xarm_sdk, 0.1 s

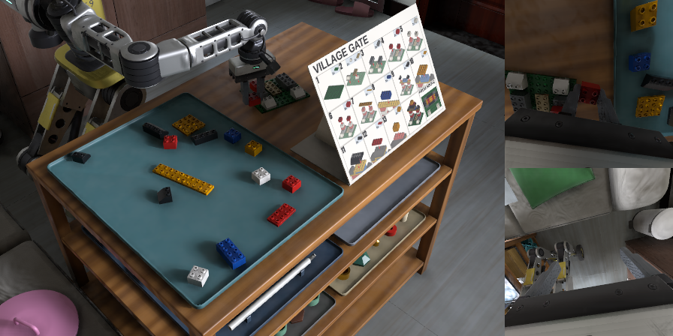R 281 -370 952, 0 0 -100, 0 -100 0, 110. L -232 574 846, 1 0 -100, 94 -34 1, 31. Base. Camera 606 1448 1691, -51 -54 -67, -71 70 -2
right.set_servo_cartesian([281.2, -370.5, 951.7, -180.0, 0.0, 0.0])
right.set_gripper_position(850)
left.set_servo_cartesian([-231.9, 574.5, 846.0, 179.7, -0.1, 70.2])
left.set_gripper_position(237)
base.move(0.0, 0.0, 0.0)

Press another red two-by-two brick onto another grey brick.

right.set_servo_cartesian([281.0, -370.4, 951.8, -180.0, 0.0, 0.0])
left.set_servo_cartesian([-285.7, 562.4, 849.5, 179.9, -0.1, 71.6])
left.set_gripper_position(0)
